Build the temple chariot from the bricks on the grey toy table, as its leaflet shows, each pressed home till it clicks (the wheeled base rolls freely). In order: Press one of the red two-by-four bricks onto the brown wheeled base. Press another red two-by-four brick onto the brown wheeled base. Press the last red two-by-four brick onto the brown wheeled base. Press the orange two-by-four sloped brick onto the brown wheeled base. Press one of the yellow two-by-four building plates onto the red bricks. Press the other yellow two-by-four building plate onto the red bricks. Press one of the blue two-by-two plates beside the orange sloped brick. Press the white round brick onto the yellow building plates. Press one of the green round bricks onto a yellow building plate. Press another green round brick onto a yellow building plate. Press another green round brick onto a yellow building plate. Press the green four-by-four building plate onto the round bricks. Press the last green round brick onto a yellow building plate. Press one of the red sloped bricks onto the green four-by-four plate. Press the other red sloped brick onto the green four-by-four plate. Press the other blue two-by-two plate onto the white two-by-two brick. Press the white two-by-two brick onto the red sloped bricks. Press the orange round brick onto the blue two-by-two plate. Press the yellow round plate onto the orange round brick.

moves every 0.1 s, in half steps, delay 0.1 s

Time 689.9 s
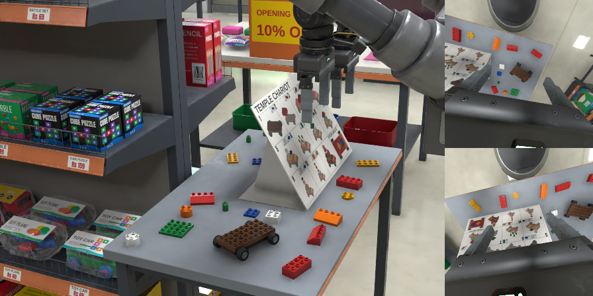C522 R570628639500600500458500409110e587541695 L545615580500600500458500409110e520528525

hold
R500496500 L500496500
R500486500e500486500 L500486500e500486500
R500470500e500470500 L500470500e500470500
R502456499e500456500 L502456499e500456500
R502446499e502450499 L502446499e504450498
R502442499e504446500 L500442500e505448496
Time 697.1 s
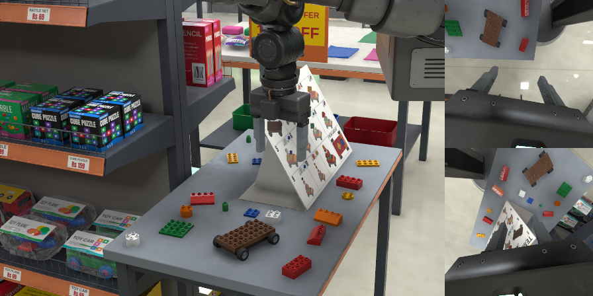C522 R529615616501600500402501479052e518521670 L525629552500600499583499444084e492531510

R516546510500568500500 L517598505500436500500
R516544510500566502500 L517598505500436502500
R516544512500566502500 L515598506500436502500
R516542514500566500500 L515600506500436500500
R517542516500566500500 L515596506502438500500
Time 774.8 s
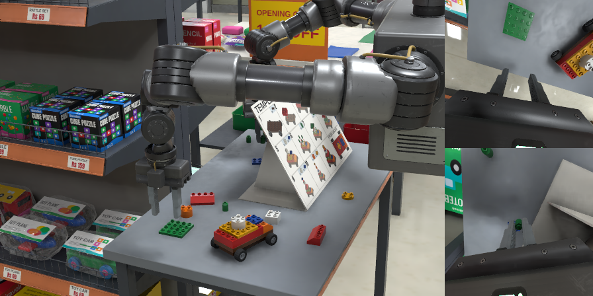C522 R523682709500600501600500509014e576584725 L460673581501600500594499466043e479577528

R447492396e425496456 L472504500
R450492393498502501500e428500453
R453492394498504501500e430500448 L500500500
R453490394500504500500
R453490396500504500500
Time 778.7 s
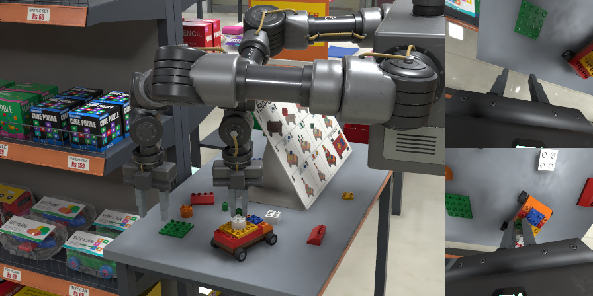C522 R503679589500600500600500494014e522583641 L455674581500600500594500466043e479578531

R500512500
hold
hold
R500506500
R500502500
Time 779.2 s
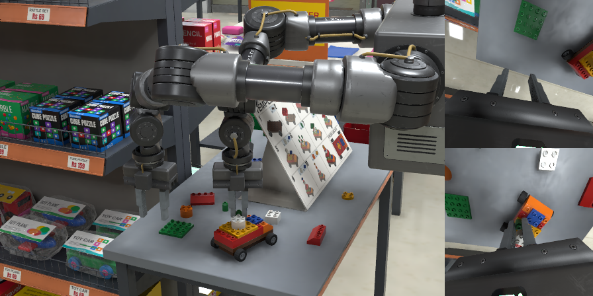C522 R503680589499600500600501494014e522584640 L455673581500600500594500466043e479578531

hold
R500500500502500499512
hold
hold
hold
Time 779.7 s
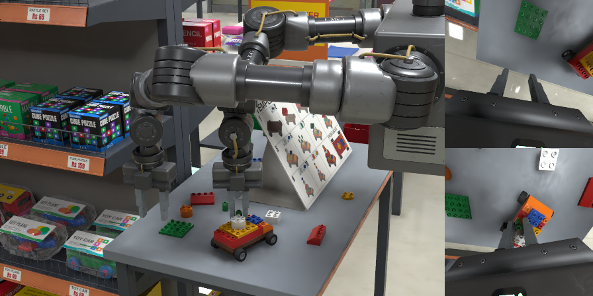C522 R503680589500600500600500494025e522584640 L455674581500600500594500466043e479578531

R501498502
hold
hold
hold
R501476502
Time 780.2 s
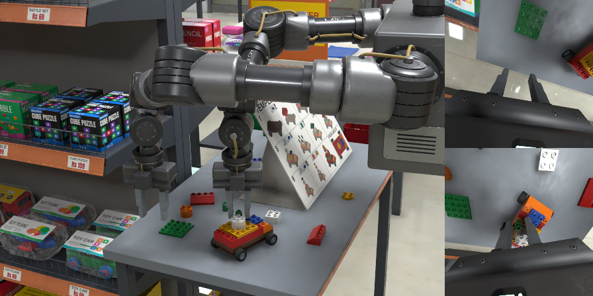C522 R503680589500600501600500494026e522584640 L455674581500600500594500466043e479578531

R498456511500500500509
R490464547500496500500
R485490583499490498500e506478571
R478508609499486498500
R476512614498484501500
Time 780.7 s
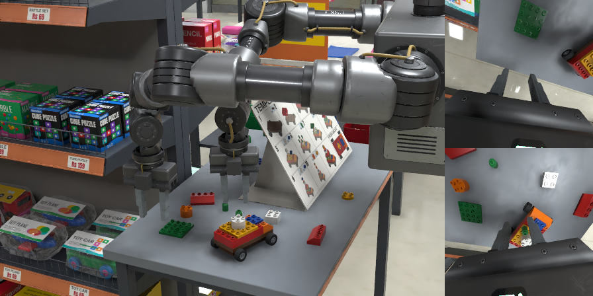C522 R501674600500600500600500498035e523579648 L455673580500600500594500466043e479578531

R478512614500484500500
R482512614500484500500 L503500503500500500493
R484510613500484500500 L518502519500498500500
R490512618500484500500e528492577 L536504542500496500500
R495510615500484500500 L553508565500494500500
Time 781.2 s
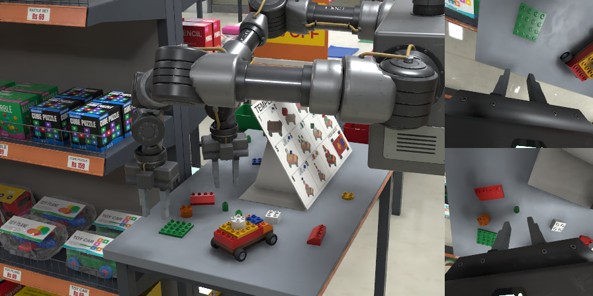C522 R496677629500600500599500512035e527578670 L457674583500600500594500467036e479578532

R501508620500484500500 L564510578500492500500
R507506617500484500500 L574510585500492500500
R511508616500484500500 L577510588500492500500
R514506615500484500500e543488567 L575510589500492500500
R519504615501486502500e544494562 L574510587500492500500
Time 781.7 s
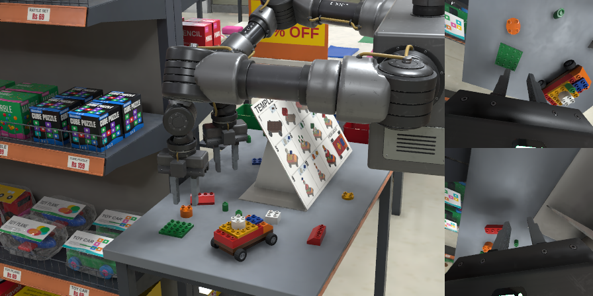C522 R497680658500600499596500526035e536576688 L474676603500600500596500473036e483582546

R521502614501488502500e549508567 L574510587500492500500
R526504612502490499500e555514569 L574512585500492500500
R527504614e554510561 L566522575500492500500
R527502614e557512559 L552526561501494502500
R531502613 L533532541503494501500
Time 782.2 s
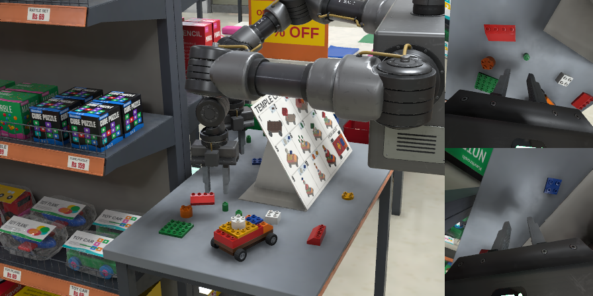C522 R503681687500600500594500534035e549577705 L491680624500600499598500480036e492586566

R533502612 L519534522502496499500
R533500607 L507522508
R536500608e555512543
R538500610
R541500611
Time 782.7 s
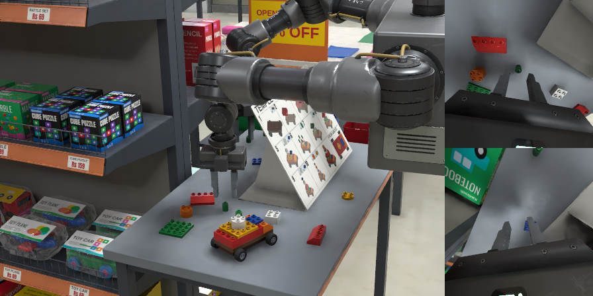C522 R511681715500600500594500534035e563580717 L495686628500600500598500483036e496591572

R542498608e546518529
R543498606e540514525
R548502606e535518519
R544504603e524520512
R542510593
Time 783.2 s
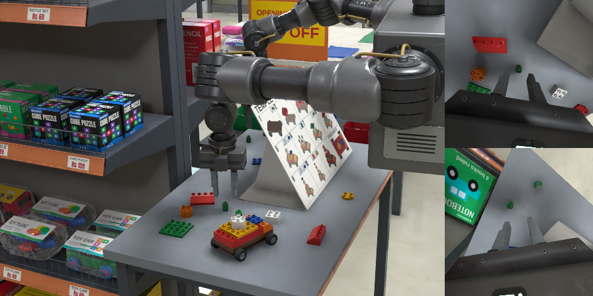C522 R522681742500600500594500534035e573583723 L495686628500600500598500483036e496591572

R531510576
R524518555
R514520537
R507516519
hold
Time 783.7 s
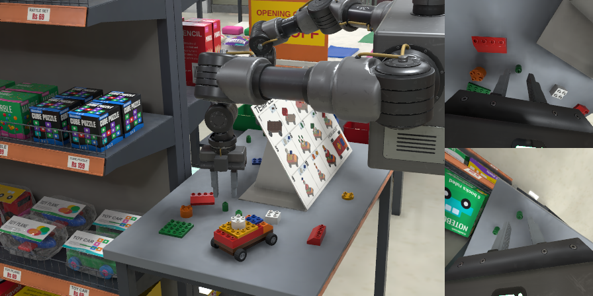C522 R528685758500600500594500534035e574589724 L495686628500600500598500483036e496591572

hold
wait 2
L500500500
R499510498 L500510500
R501530497 L500530500
R501542497 L498542501
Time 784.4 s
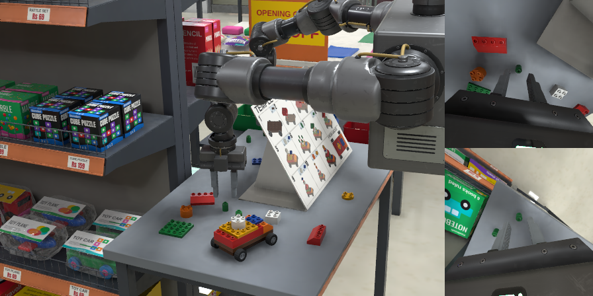C522 R529686758500600500594500534035e574590723 L495686628500600500598500483036e496592572

R500540500 L498540501
R498526501500500500465 L500526500500500500465
R502514499 L502516499
R501504497
R502502499
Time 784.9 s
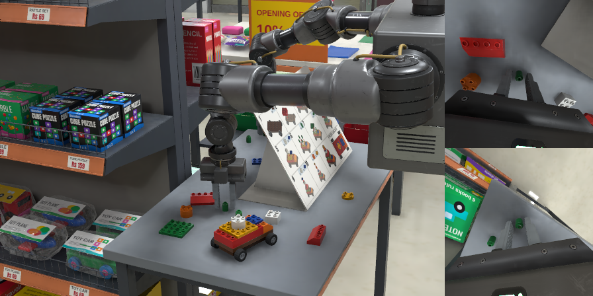C522 R529694758500600500594500534018e571596722 L495694628500600500598500483021e498597574

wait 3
L500500500
hold
hold
R500474500 L500474500
R500446496 L499448496
R502424471 L492428475500498500500
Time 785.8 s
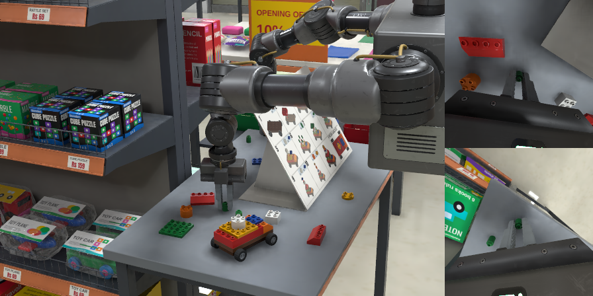C522 R529693758500600500594500534014e572595722 L495693628500600500598500483014e497597573

R507424446500496500500 L487430445500496500500
R510442436500476500500 L477444419500496500500
R508464439499452498500 L472458401500496500500
R506482450497438499500 L478470393497494499500e454448404
R504488460497432499500 L488472391497494499500e463448405
